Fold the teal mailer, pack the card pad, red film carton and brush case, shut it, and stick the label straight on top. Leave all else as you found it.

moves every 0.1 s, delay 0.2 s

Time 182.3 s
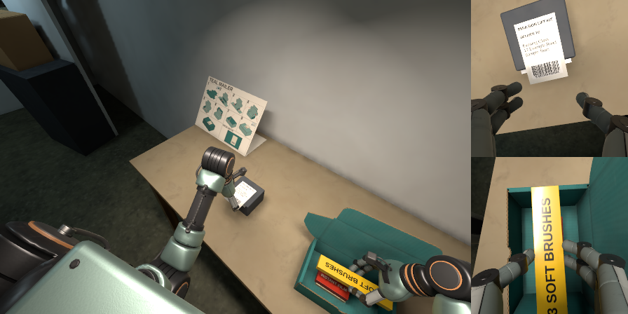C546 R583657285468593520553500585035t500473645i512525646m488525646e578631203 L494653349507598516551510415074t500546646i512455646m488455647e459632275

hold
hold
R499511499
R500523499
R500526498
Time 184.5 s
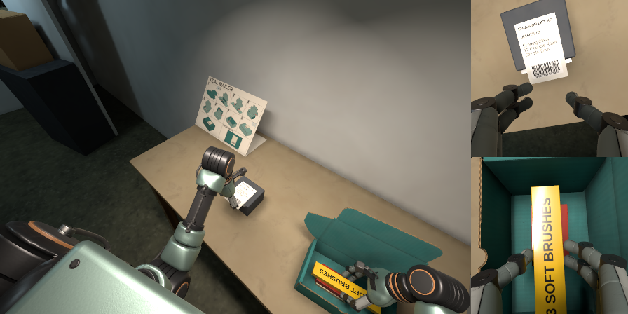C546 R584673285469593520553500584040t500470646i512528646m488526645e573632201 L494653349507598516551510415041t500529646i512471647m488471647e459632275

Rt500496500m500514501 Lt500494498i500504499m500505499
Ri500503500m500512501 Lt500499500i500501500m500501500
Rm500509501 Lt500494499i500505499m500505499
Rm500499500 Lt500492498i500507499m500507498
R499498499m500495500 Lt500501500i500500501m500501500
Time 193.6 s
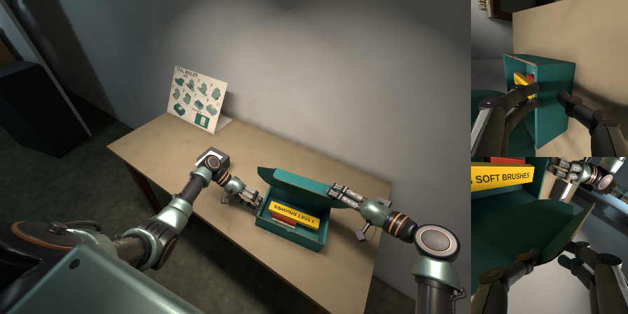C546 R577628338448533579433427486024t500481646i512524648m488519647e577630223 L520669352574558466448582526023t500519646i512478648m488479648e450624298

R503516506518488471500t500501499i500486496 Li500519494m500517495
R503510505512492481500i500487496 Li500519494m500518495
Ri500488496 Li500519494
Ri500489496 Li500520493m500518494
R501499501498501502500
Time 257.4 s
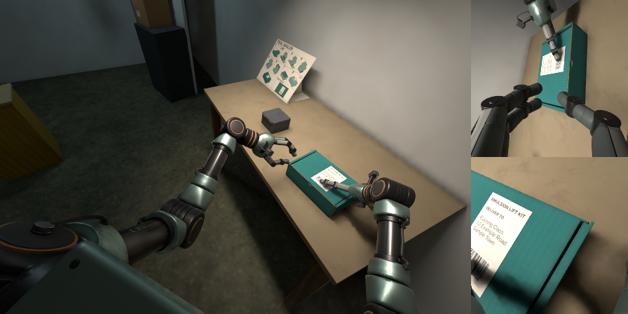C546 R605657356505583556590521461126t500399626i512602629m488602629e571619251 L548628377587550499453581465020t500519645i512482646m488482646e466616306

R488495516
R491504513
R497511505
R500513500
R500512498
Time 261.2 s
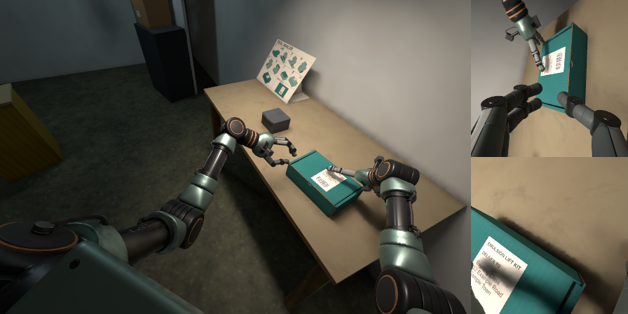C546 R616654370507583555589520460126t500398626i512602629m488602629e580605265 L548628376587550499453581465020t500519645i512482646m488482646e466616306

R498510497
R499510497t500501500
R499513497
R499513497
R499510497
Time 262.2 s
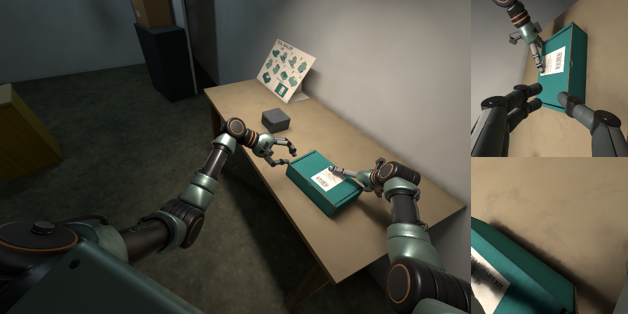C546 R618657372505583556589522460126t500398626i512602629m488602629e583602266 L548628377587550499453581465020t500519645i512482646m488482646e466616306

R511495478
R515498474
R514500475
R509505483
R502509493
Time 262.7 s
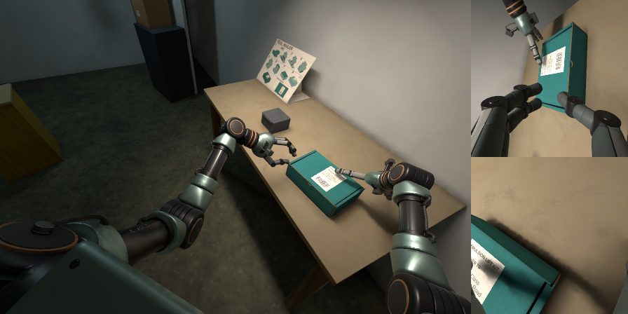C546 R622653364507583555589520460126t500398626i512602629m488602629e583608260 L548628376587550499453581465020t500519645i512482646m488482646e466616306

R499511499
R499512500
R499511499
R499513498499500499500
R499513498
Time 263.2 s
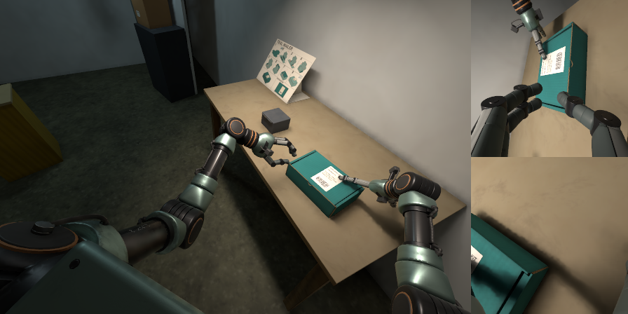C546 R625658361506583556589520460126t500397625i512602629m488602629e585610257 L548628376587550499453581465020t500519645i512482646m488482646e466616306

R499510498t500502501
R500501498
R500493498
R500487498t500502501
R496485497
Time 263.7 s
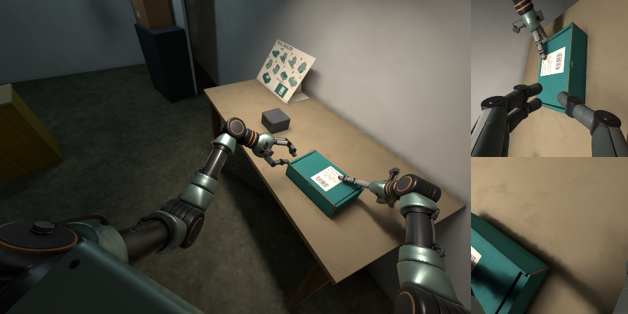C546 R625658361504582557589523461126t500397625i512602629m488602629e586610258 L548628377587550499453581465020t500519645i512482646m488482646e466616306

R483489489t500499500
R471496482t500499500
R478504486
R490509494
R499512499
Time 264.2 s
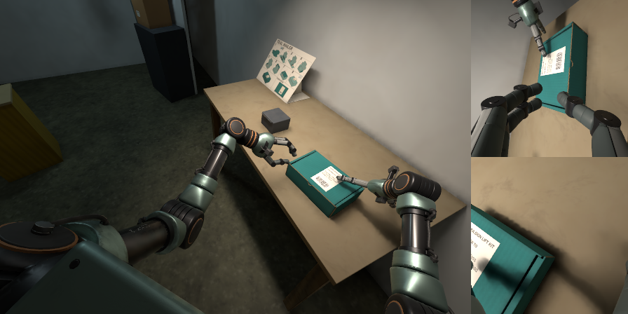C546 R619654357507583555590519460126t500398626i512602629m488602629e580615253 L548628376587550499453581465020t500519645i512482646m488482646e465616306

R500514500
R500512499
R500513498
R500512498
R500509498t500502501
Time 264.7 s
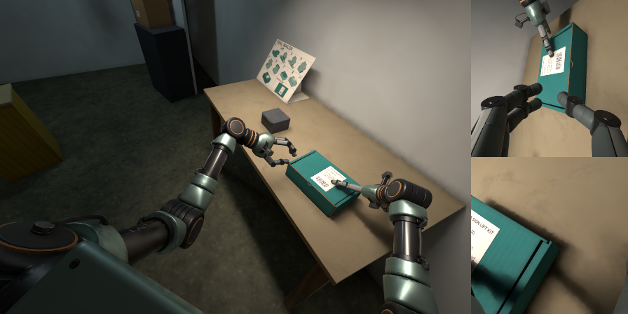C546 R616658356506582556589521460126t500397625i512602629m488602629e578617252 L548628377587550499453581465020t500519645i512482646m488482646e466616306

R500501498
R500492498t500503501
R501486498t500502501
R498484497
R484489489t500499500
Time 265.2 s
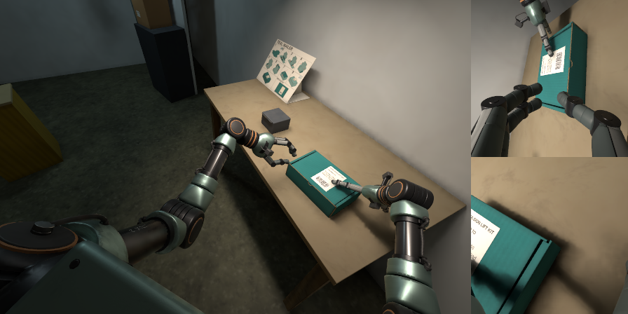C546 R616658356505583556589522460126t500398625i512602629m488602629e579617252 L548628377587550499453581465020t500519645i512482646m488482646e466616306

R472496482
R476504486
R491510495
R499514499
R501513500
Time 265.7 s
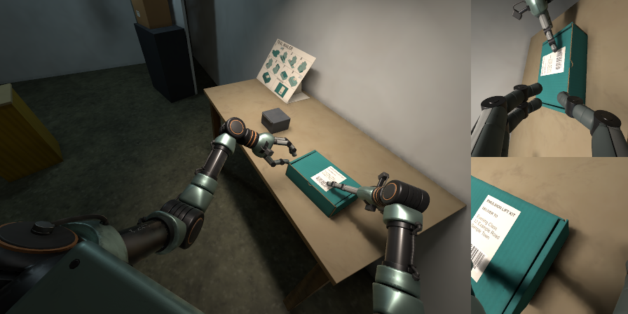C546 R609654351507583555590519460126t500398626i512602629m488602629e572622248 L548628376587550499453581465020t500519645i512482646m488482646e466616306

R501512499
R500513498
R500512498
R500511498
hold
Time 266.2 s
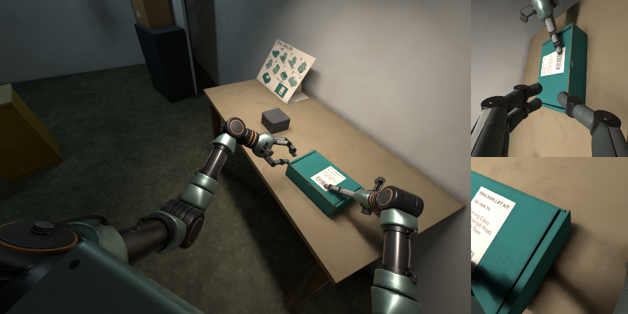C546 R608659352505582557589522460126t500397625i512602629m488602629e572622247 L548628377587550499453581465020t500519645i512482646m488482646e466616307

Rt500502501
hold
hold
R501500497t500502501 L496495503t500509500i500491500m500491500
R501490497 L492491505t500517500i500482500m500482500
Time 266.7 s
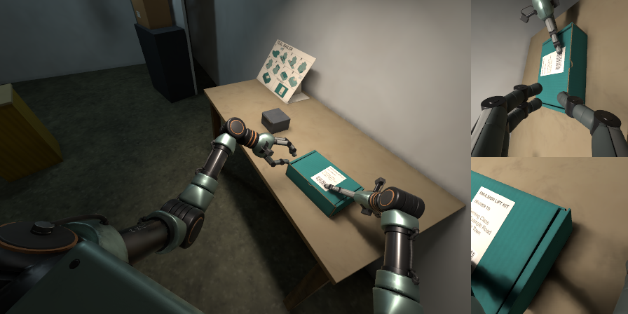C546 R608659352503582558589524461126t500397625i512602629m488602629e573622247 L548628377587550499453581465020t500519645i512482646m488482646e466616307

R501483499t500502501 L489488506t500519500i500481500m500481500
R500477499 L488488505t500513500
R504465495t500499500 L488487504m500493500
R510455490 L489488504
R519452484 L489488505
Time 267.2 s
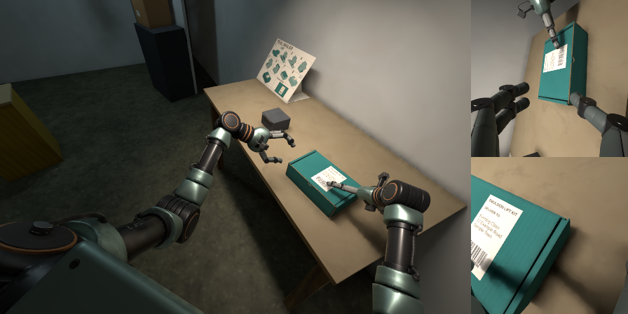C546 R608652350506583555589520460126t500400626i512602629m488602629e572621247 L544624379587550499453581465057t500538645i512464647m488464646e463615308

R525456478 L490489505
R530464473 L490489505
R531470470 L491489504
R521482479 L494492502
L497496500
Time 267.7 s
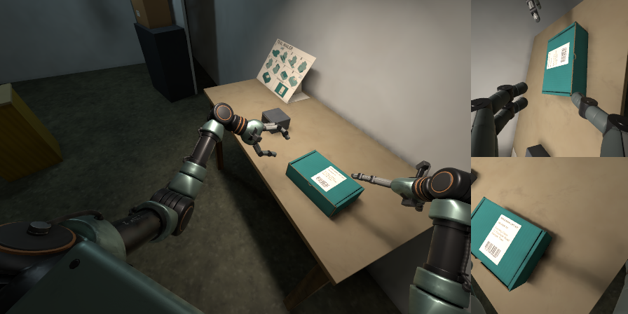C546 R621630340507583555590519460126t500398626i512602629m488602629e584619245 L538618382587550499453581465060t500539645i512462646m488462646e459613312

hold
hold
hold
hold
R500499498 L500498497
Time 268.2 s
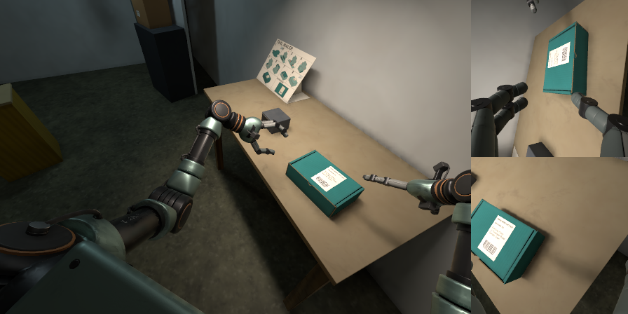C546 R624627337507583555590519460126t500398626i512602629m488602629e591618242 L537617383587550499453581465060t500539645i512462646m488462646e458612313

L499498497
R500499499
hold
R500499499 L499499499
hold
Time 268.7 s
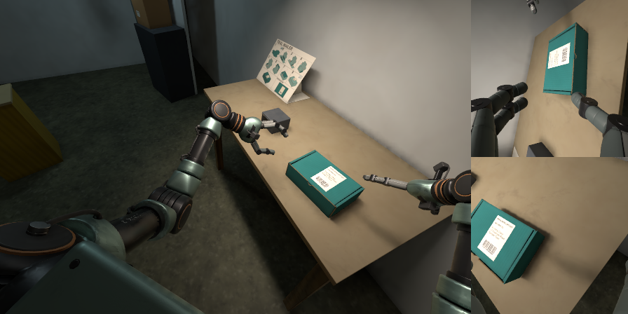C546 R624627337507583555590519460126t500398626i512602629m488602629e590618242 L537616383587550499453581465060t500539645i512462646m488462646e458612313

hold
hold
hold
hold
hold
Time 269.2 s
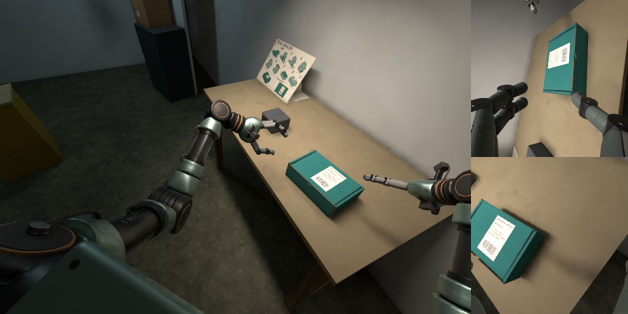C546 R624627337507583555590519460126t500398626i512602629m488602629e591618242 L537616383587550499453581465060t500539645i512462646m488462646e458612313

hold
hold
hold
hold
hold
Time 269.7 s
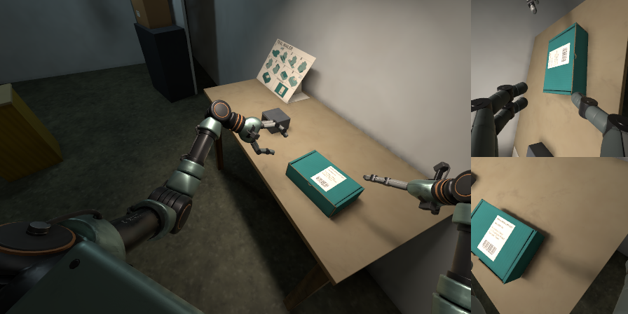C546 R624627337507583555590519460126t500398626i512602629m488602629e591618242 L537616383587550499453581465060t500539645i512462646m488462646e458612313

done
